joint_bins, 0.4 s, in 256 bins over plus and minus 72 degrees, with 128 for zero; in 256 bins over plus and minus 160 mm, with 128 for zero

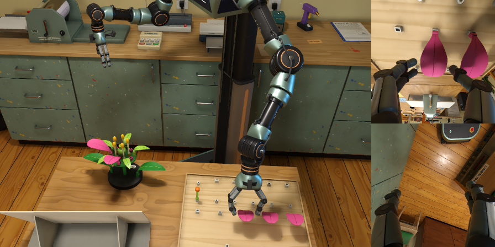R joints 13 16 93 16 -106 -89, 481 -329 244, 0 0 -100, 0 100 0, 126, tips 0 -75 146, 12 74 147, -12 74 147. L joints -19 50 61 46 -37 -46, 284 698 98, 19 31 -93, -86 52 0, 64, tips 0 41 146, 12 -40 147, -12 -40 146. Torso joints 945. Base. Camera 822 1311 1111, -35 -70 -62, -90 44 0

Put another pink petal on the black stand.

128 128 128 128 128 128 255 128 128 128 128 128 128 128 128 128 131 126 124 128 128 125 130 128 128 128 128 128 128 128 128 128 128 128 128 128
